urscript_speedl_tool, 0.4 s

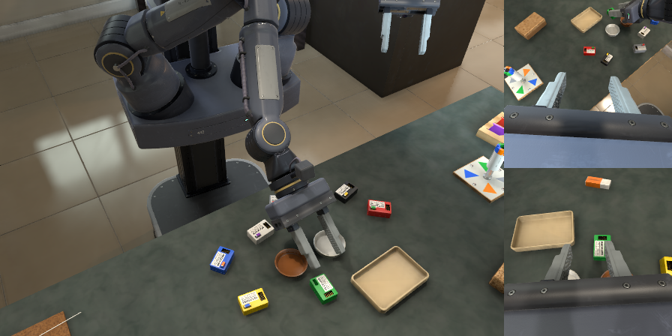R 121 639 423, 44 57 -69, -84 0 -54, 45. L 297 443 777, -13 67 -73, -98 5 22, 60. Camera 696, -1 71 70, 100 1 0

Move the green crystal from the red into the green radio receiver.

speedl(in_tool([-0.022, -0.124, -0.048, 0.56, 0.01, -0.38]), a=5) # right
rq_move(151) # right
speedl(in_tool([-0.033, 0.004, 0.231, 0.01, -0.01, -0.04]), a=5) # left
rq_move(116) # left
